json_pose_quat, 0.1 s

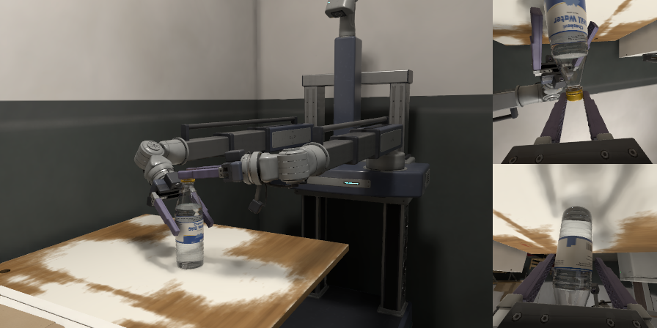R 837 -92 857, 27 75 -60, -94 35 0, 80. L 836 -99 976, 19 -98 -10, 98 19 0, 31. Camera 1571 468 1129, -86 -49 -14, -49 87 -2
{"right": {"position": [0.837, -0.092, 0.857], "rotation": [0.366, -0.511, 0.734, 0.257], "gripper": 0.080}, "left": {"position": [0.836, -0.099, 0.976], "rotation": [0.517, 0.472, 0.573, -0.425], "gripper": 0.031}}

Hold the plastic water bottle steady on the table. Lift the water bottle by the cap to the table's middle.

{"right": {"position": [0.826, -0.120, 0.857], "rotation": [0.367, -0.506, 0.737, 0.257]}, "left": {"position": [0.836, -0.098, 0.974], "rotation": [0.516, 0.474, 0.574, -0.424], "gripper": 0.025}}
